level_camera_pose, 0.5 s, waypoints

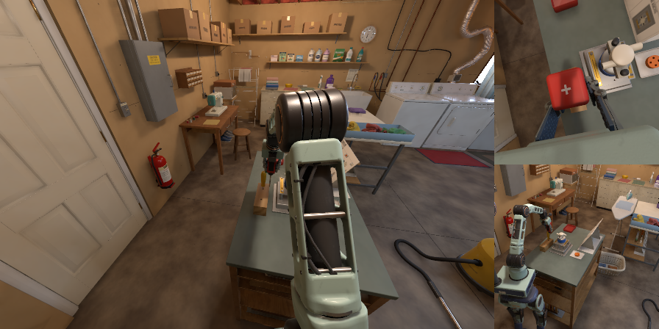R 123 488 684, 7 92 39, 98 1 -19, 41. Base. Camera 741, 0 56 83, 100 0 0
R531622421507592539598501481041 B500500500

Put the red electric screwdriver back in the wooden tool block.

R519632409507592538598501479032
